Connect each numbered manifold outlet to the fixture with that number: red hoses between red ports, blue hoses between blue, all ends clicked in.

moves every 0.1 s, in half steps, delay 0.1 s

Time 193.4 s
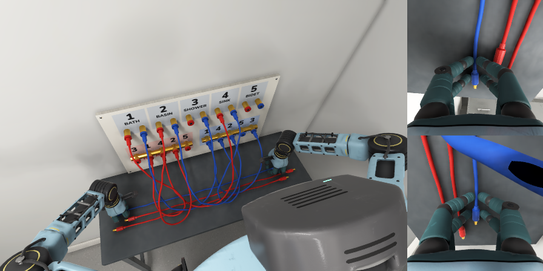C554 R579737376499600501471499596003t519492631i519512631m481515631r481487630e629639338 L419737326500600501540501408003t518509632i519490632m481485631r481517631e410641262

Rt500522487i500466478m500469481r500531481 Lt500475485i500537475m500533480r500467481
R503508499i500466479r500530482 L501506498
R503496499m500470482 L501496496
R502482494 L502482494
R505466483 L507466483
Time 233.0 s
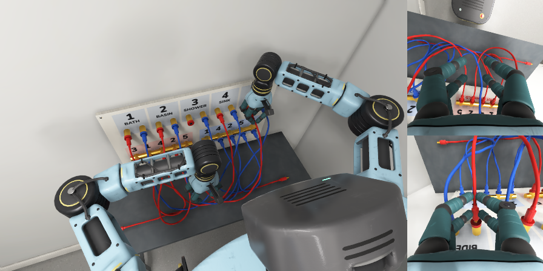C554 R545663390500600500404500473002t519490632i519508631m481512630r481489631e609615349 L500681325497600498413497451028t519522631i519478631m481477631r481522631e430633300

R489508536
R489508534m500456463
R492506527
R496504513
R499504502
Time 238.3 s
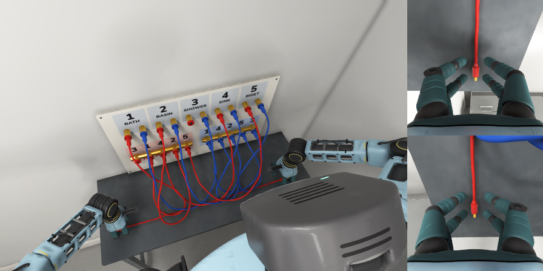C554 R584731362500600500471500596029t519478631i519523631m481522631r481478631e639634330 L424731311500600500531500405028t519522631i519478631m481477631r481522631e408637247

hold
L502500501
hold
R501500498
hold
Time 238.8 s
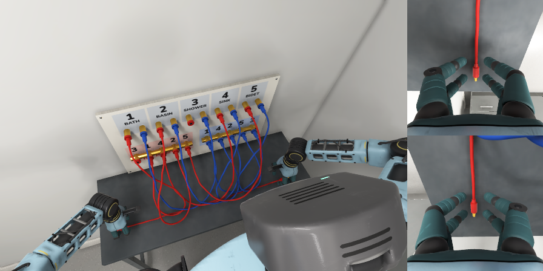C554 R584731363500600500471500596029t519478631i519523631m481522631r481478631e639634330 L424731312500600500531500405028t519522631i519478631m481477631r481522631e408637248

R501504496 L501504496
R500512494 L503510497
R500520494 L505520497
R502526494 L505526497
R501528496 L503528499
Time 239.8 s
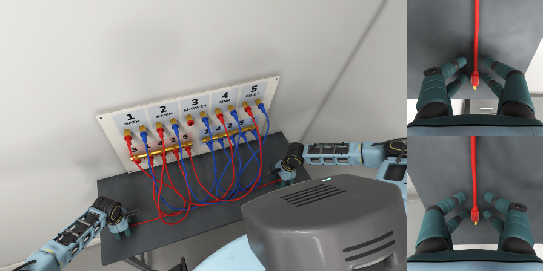C554 R584737362500600500471500596028t519478631i519523631m481523631r481478631e637637332 L425737311500600500531500405028t519521631i519478631m481477631r481522631e409639250

Rt500515495i500477491m500476491r500523491
Rt500522490i500467484m500466483r500533483
Rt500519492i500473486m500472485r500527485 Lt500495500i500504500m500505500r500496500
Rt500514494i500480489m500473486r500527486 Li500504500r500496500
Lt500496500i500504500m500504500r500496500
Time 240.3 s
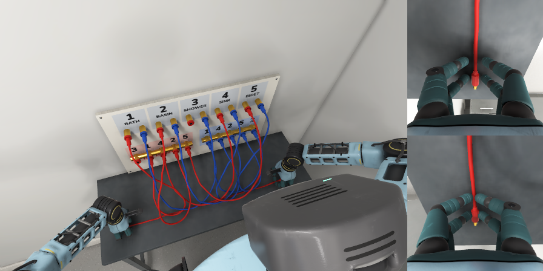C554 R584738362500600500471500596002t519489627i519508626m481512628r481488628e637637332 L425737311500600500530500405020t519518631i519482631m481482631r481519631e409639250

Ri500480489 Lt500496500i500504500m500504500r500496500
Rt500515493i500479488m500473485r500527485 Lt500496500i500504500m500504500r500496500
Rr500528485 Lt500496500i500504500m500504500r500496500
Lt500496500i500499500m500502500r500501500
Lt500496500m500499500
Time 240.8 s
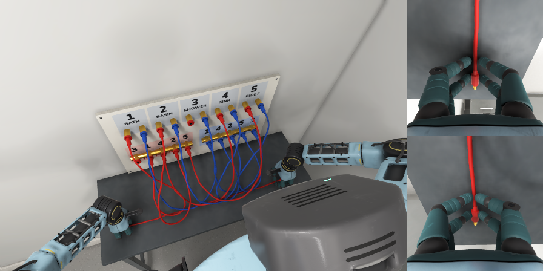C554 R584738362500600500471500596002t519489628i519508626m481512628r481488628e637637332 L425737311500600500530500405010t519513631i519486631m481485631r481515631e409639250

Rm500472485 Lt500496500
Lt500497499i500506498m500506498r500494498
Lt500490495i500519492m500519492r500481492
Rt500516493i500478488m500472484r500528484 L500510500499498502500t500483490i500530483m500530483r500470484
Lt500482489i500530482m500532481r500469482
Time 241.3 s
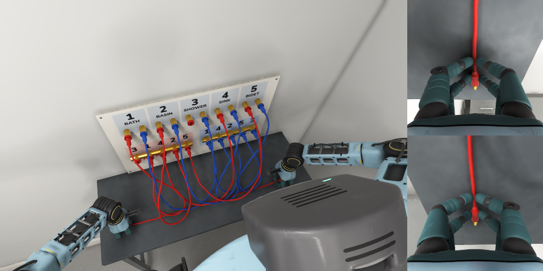C554 R584738362500600500471500596001t519489628i519507626m481512629r481488629e637637332 L425738311500600500530500405003t519509630i519490629m481487630r481513630e409640250

R501498498 L501500498m500531482
R501486498t500516492i500478487m500471484r500529484 L501488496
R504470495 L506472489
R509456486t500517491i500477486m500471483 L515456478t500481490
R515452478 L524452465
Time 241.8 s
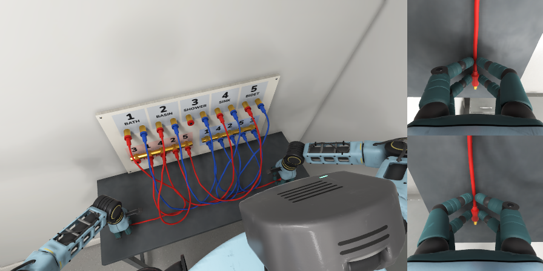C554 R584735362500600500471500596001t519490629i519507627m481512629r481488629e638636331 L425735311500600500531500405003t519509629i519490629m481488630r481512630e408639249

R519454474500502500500r500530482 L529454463
R514464481 L522466469
hold
R503494497 L504494493
hold
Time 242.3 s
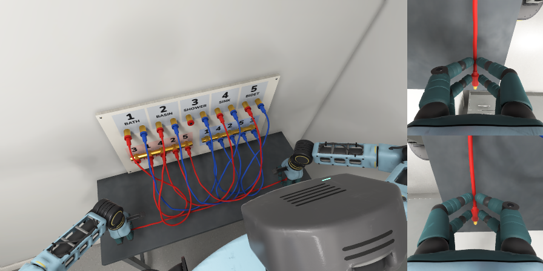C554 R587727358500600500472500596001t519490629i519507627m481512629r481488629e643633325 L429728305499600500531501405003t519509629i519490629m481488630r481512630e408634242

hold
hold
hold
hold
hold
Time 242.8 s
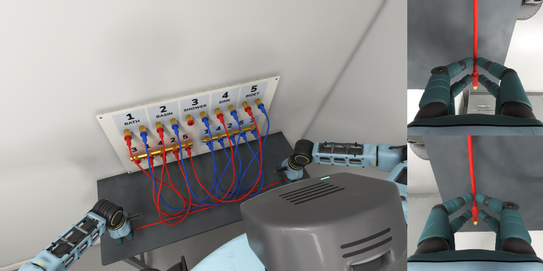C554 R587727358500600500472500596001t519490629i519507627m481512629r481488629e644633325 L429728305499600500531500405003t519509629i519490629m481488630r481512630e408634242

R501500498 L501500498
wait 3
R502498494 L504498495
R507490479500496500500 L507490483500504500500
R513480460500492500500 L513480466500508500500
R519470433500480500500 L522470444500520500500
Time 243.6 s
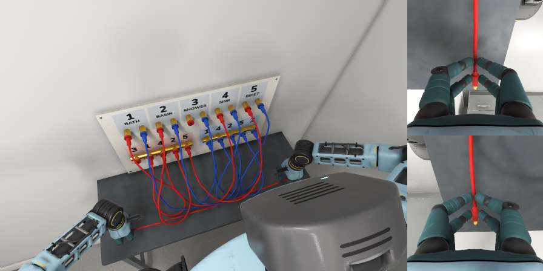C554 R587727357500600500471500596001t519490629i519507627m481512629r481488629e644633324 L430727304499600500531500405003t519509629i519490629m481488630r481512630e408634242

R521464414500470500500 L531464430500530500500
R509454419500460500500 L530456438500540500500
R492442441500456500500 L527448462498544499500
R472426470498454499500 L519436491498546499500
R459414491498452499500 L515428513498546499500
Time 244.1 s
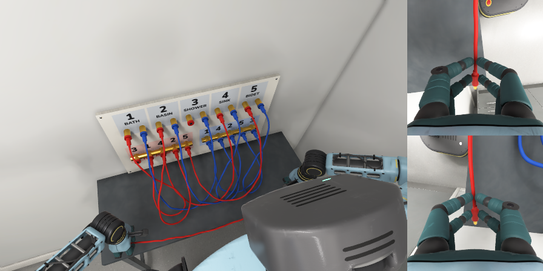C554 R589719343500600501451499587001t519490629i519507627m481512629r481488629e651630312 L435719293499600501509501400003t519509629i519490629m481488630r481512630e410628231

R451406503496452501500 L514422523498546499500
R448404506494452500500 L512418527498546499500
R448402506494454500500 L515416526501546498500
R446402506496454501500e470476555 L514416528501546498500
R438402503500454500500 L514420528501548498500
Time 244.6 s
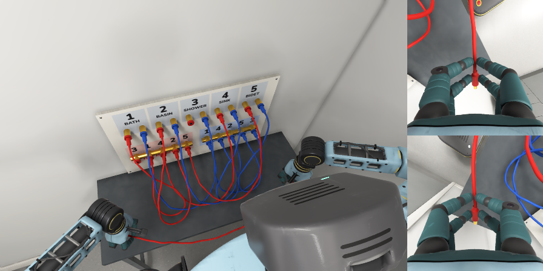C554 R579699342500600498424501565001t519490629i519507627m481512629r481488629e649628316 L438703297499600500475500403003t519509629i519490629m481488630r481512630e410626229

R430406503504454501500 L514426528501548498500
R414416500504456501500 L517440524501546498500
R401426496503458503500e419460583 L520452523503546497500
R385440491501462503500 L523470520504544495500
R376450488500466500500 L524484516506542494500
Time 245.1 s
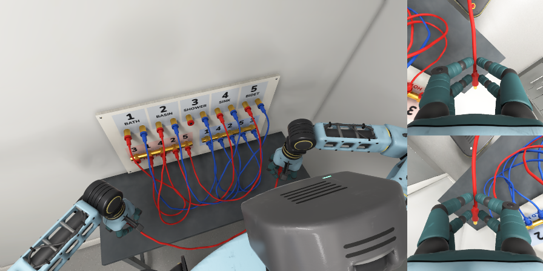C554 R563680343500600500407500536001t519490629i519507627m481512629r481488629e639622331 L441688303501600501443501418003t519509629i519490629m481488630r481512630e409625233

R370458486500468500500 L527494515507540492500
R366462485499470502500 L527498513507540492500
R367464483499470504500 L527498513507538492500
R367464483499472504500e362476538 L527498513507538492500
R368464485499472502500e366472525 L527500515507538492500
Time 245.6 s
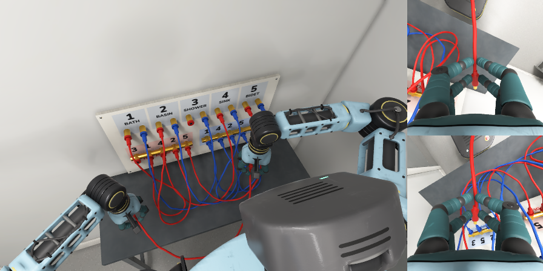C554 R536671341501600500401501513001t519490629i519507627m481512629r481488629e612614348 L447686307507600504421508439003t519509629i519490629m481488630r481512630e408627236

R369464490499472502500 L522506522507538492500
R379466504501470503500 L511520543507534490500
R393468519501470504500 L498536566506530487500
R420474535501474504500 L485548586506522487500e497524570
R443478547499480504500 L475556597506514489500e499524575
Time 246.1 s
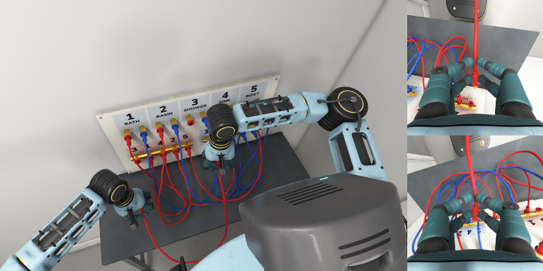C554 R509663341501600500400501491001t519490629i519507627m481512629r481488629e585610351 L450689314515599506409516463003t519509629i519490629m481488630r481512630e408629243

R460484552501482503500 L470558600505510491500
R468486555501484503500 L467556597507506492500
R471494558504486501500 L469546591506504494500
R473504565504488501500 L471536583507502498500
R476512570506490502500 L475522572508502501500
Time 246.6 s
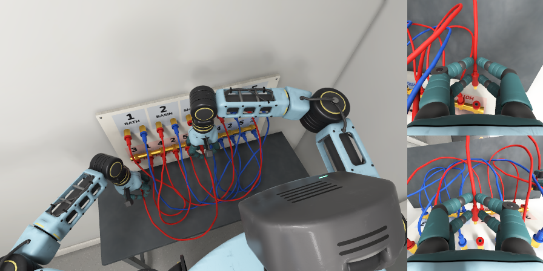C554 R499660352500600500403500477001t519490629i519507627m481512629r481488629e575610350 L444701335524597507408525471003t519509629i519490629m481488630r481512630e408635259

R480518569505492504500e472508495 L481514561508500502500
R486516556505494504500 L487506546
R492512539 L492502531505498504500
R498506520504498501500 L497498516
R499502508
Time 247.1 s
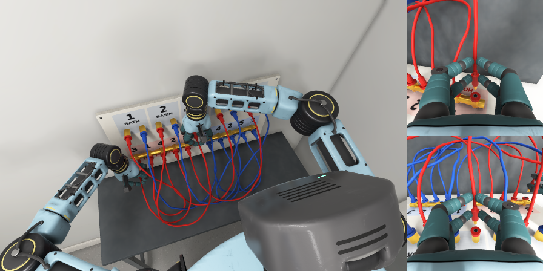C554 R494663366499600502404500471001t519490629i519507627m481512629r481488629e570612349 L440705348524597510407526473003t519509629i519490629m481488630r481512630e411638268

hold
hold
hold
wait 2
R505498497 L503498499
L504498499
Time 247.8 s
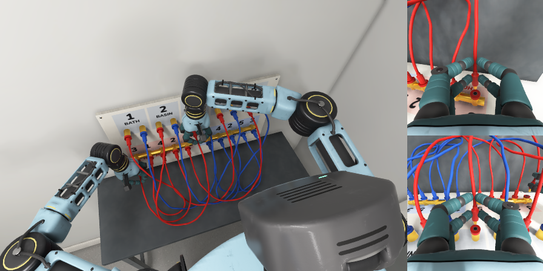C554 R494663367499600503404500471001t519490629i519507627m481512629r481488629e569612349 L440705349523597511407525473003t519509629i519490629m481488630r481512630e411638268

hold
R504498499
L503498499
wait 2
L498500512503500499500
L493500523
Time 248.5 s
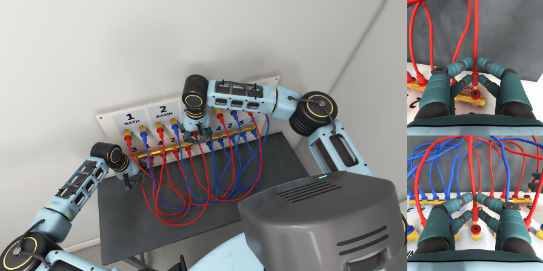C554 R494663367499600503404500471001t519489629i519507627m481512629r481488629e570612349 L440705349523597512407525473003t519509629i519490629m481488630r481512630e411638268

L492500533
L492500533502500501500
L495498523
hold
hold
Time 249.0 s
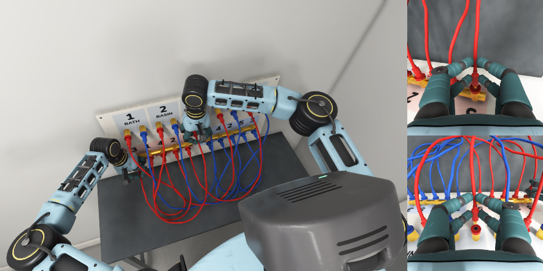C554 R494663367499600503404500471001t519489629i519507627m481512629r481488629e570612349 L438705355524596512407526473003t519509629i519490629m481488630r481512630e413639273

hold
hold
hold
L498500514t500478487i500533477m500535477r500465477
L494502525t500472481i500540467m500542466r500458467
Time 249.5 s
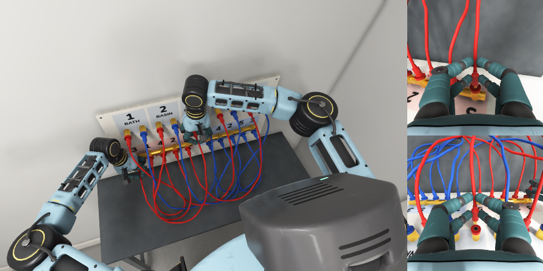C554 R494663367499600503404500471001t519490629i519507627m481512629r481488629e569612349 L438705355524596513407526473003t519509629i519490629m481488630r481512630e413639273

L491506535t500471480i500541465m500542464r500458465
L490508539r500458465
L490506537m500543464r500458465
L490504532
L496504518
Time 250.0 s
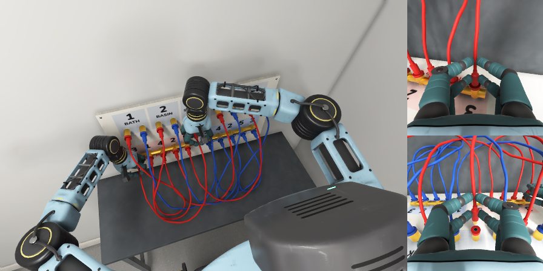C554 R494662365499600504404500471001t519490629i519507627m481512629r481488629e569612348 L437705357524596513407526473002t519509629i519491629m481489630r481512629e415641277

L499502504
L504500495
L505498491
L505498491
hold
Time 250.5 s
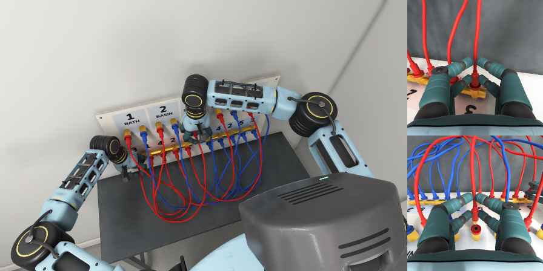C554 R494663367499600503404500471001t519490629i519507627m481512629r481488629e569613349 L437705357523596513407526473002t519509629i519491629m481489630r481512629e414640275

hold
L506498494
hold
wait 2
L504498495i500540466m500542465r500458466
Lt500481489i500530480m500532479r500469480
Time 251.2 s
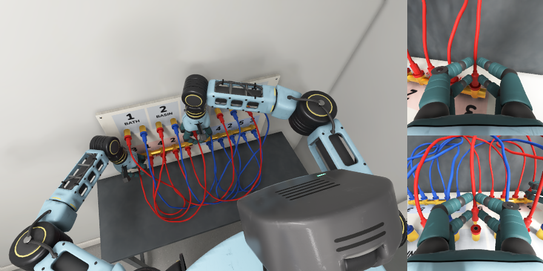C554 R494663367499600503404500471001t519490629i519507627m481512629r481488629e570612349 L437705357523596513407526473002t519509629i519491629m481489630r481512629e413640274

L504498495t500499498i500506496m500508496r500492496
L504498493t500512501i500489501m500491501r500509501
L507492479t500514502i500486502m500489502r500511502
L511486459t500514503i500484503m500488502r500511502
L517476438498500499500t500506501i500492502m500493501r500507501e482482457
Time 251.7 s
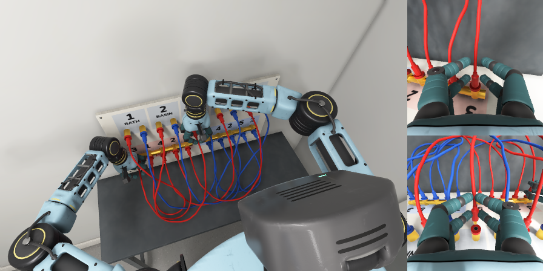C554 R494663367499600503404500471001t519490629i519507627m481512629r481488629e570612349 L438704355523596513407526473022t519520630i519482630m481482631r481519630e413640273

L523470421494498498500t500501500i500498501m500498500r500502500e480476445
L527462408490496499500t500498500i500501500
L530456398487492500500r500499500
L531448395487488507500
L532442393488484511500
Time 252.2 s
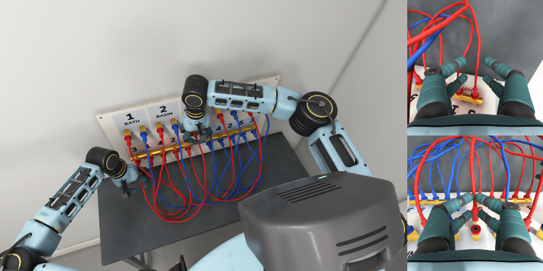C554 R494663367499600503404500471001t519490629i519507627m481512629r481488629e570612349 L442697337523597509408525469028t519522631i519478631m481477631r481523631e409635261

L534438393489482513500
L533438397491480516500
L530442405491480514500
L524452417492482512500
L519464439493488508500
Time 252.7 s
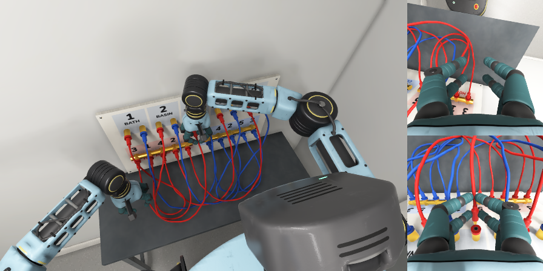C554 R494663367499600503404500471001t519490628i519507627m481512629r481488629e570612349 L448685316511599506412513455028t519522631i519478631m481477631r481522631e407629245

L513476458494492506500
L509486478
hold
hold
hold
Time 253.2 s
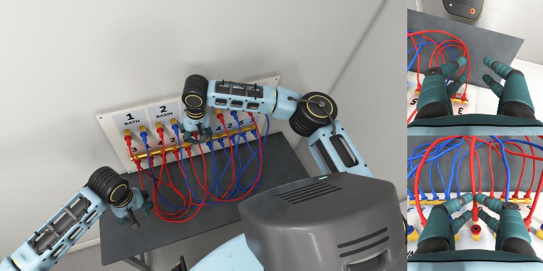C554 R494663367499600503404500471001t519490628i519507627m481512629r481488629e569612349 L449681309507600504413508451028t519522631i519478631m481477631r481522631e408627240

R499498508
R496498520
R491500529
R490500531502498501500
R493500521
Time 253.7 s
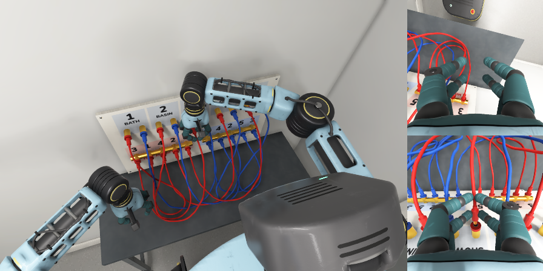C554 R492663370499600503404500471001t519490628i519507627m481512629r481488629e567613348 L450681309508600504413508451028t519522631i519478631m481477631r481522631e408627240

hold
hold
hold
R501500504
hold
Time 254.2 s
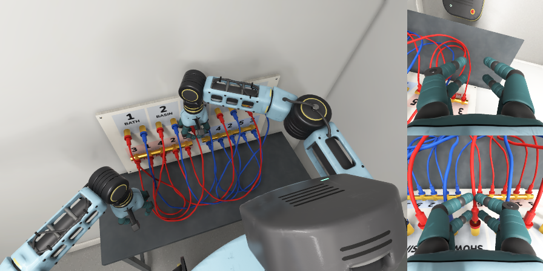C554 R492663372499600504405500470001t519490628i519507627m481512629r481488629e565613347 L450681309508600504413508451028t519522631i519478631m481477631r481522631e408627240

Rt500520488i500473481m500466477r500534477
R498502514t500526483i500466472m500459467r500541467
R494504525t500527483i500465471m500458466r500542466
R491506535t500527482i500464470m500458465r500542465
R492508537
R492508537r500543465
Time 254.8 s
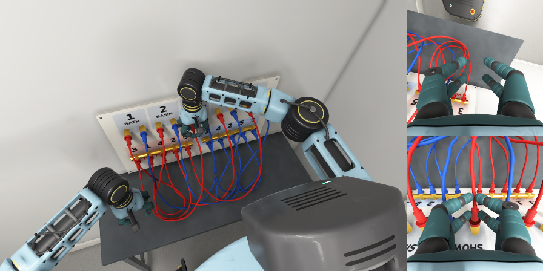C554 R491663374499600503405500470000t519490628i519507627m481511629r481488629e563614347 L450680308507600504413508451028t519522631i519478631m481477631r481522631e408627241

R494506534
R497506516
R503504505
R506502495
R507500490
